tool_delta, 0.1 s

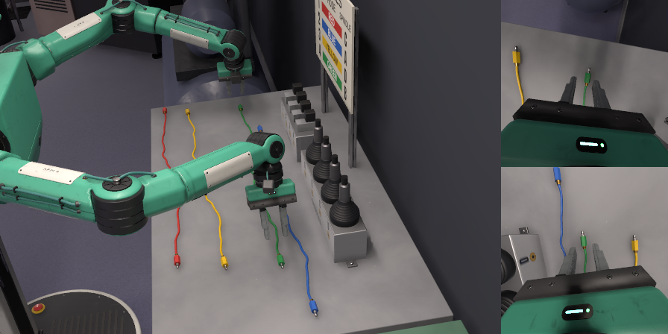R -18 951 1126, 6 95 -32, -98 -1 -19, 32. L -129 955 1889, -6 94 33, 99 2 12, 32. Base. Camera 1035, -5 56 83, 100 8 0

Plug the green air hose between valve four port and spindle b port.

R507497508499501504500 L498509506501501496500 B500500500
